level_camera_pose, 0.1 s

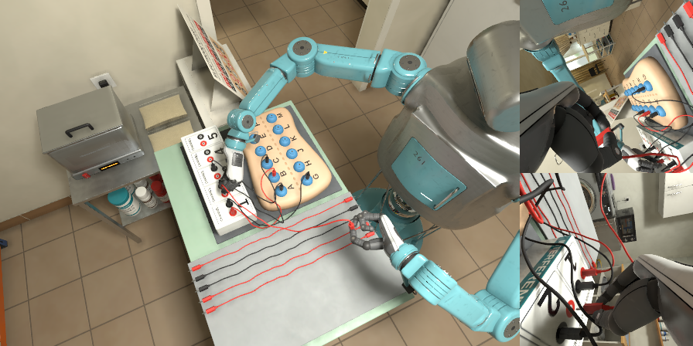R -147 904 400, -53 79 -30, 25 -19 -95, 0, tips 13 35 123, 18 55 126, 6 45 63. L 203 791 238, -87 42 28, -32 -3 -95, 2, tips 18 -34 107, 19 -56 108, 7 -45 63. Base. Camera 1896, -3 89 45, 100 3 0
R463726350447579470525481405000t500500500i500500500m500500500 L551698310413542528468497405002t500500500i500500500m500500500 B500500500

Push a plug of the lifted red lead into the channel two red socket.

R463726350447579469525480405000t504521492i502478490m500499501 L551698310413542528468497405001t501488494i503513491
